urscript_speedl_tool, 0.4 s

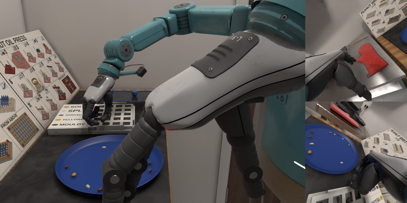R -151 333 703, -3 100 -4, -58 -4 -81, 4, tips 18 33 106, 18 61 108, 7 44 74. L 32 155 189, 0 100 0, 98 0 21, 96, tips 15 12 123, 21 -106 124, 4 -106 125. Base. Camera 391, 0 35 94, 100 0 0

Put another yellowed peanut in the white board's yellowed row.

speedl(in_tool([0.067, 0.112, -0.003, -0.01, -0.06, 1.06]), a=5) # right
rq_move(243) # right
set_thumb([0.000, 0.000, 0.000]) # right
set_index([0.000, 0.000, 0.000]) # right
set_middle([0.000, 0.000, 0.000]) # right
speedl(in_tool([0.000, 0.000, 0.000, 0.00, 0.00, 0.00]), a=5) # left
rq_move(0) # left
set_thumb([0.000, 0.000, 0.000]) # left
set_index([0.000, 0.000, 0.000]) # left
set_middle([0.000, 0.000, 0.000]) # left
set_base([0.000, 0.000, 0.000])
